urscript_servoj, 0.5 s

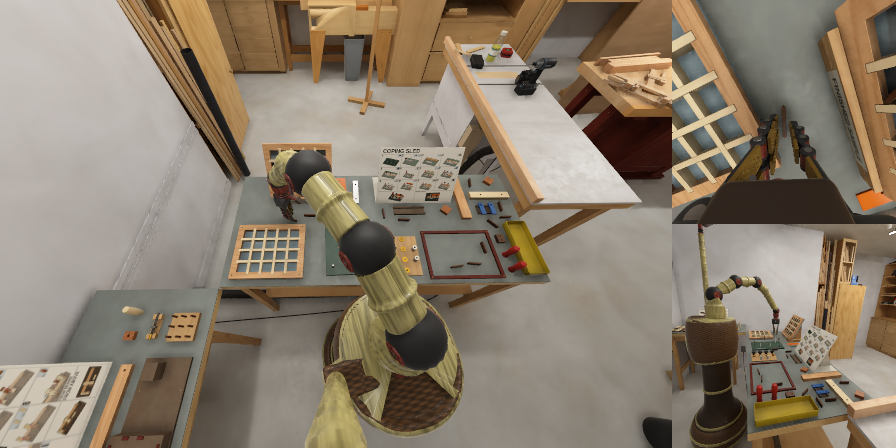R joints -23 58 16 66 0 39 -34, 697 277 909, 1 0 -100, 84 -55 1, 17. Torso joints 413. Base. Camera 47 182 1887, 48 -11 -87, -22 -98 0
servoj([-0.3946, 1.0142, 0.2814, 1.1514, -0.0044, 0.6833, -0.5958])
rq_move(221)
set_torso([0.413])
set_base([0.000, 0.000, 0.0000])

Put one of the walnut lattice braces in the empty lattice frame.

servoj([-0.3923, 1.0500, 0.2918, 1.1336, -0.0061, 0.6545, -0.5968])
set_base([0.000, 0.000, 0.0002])
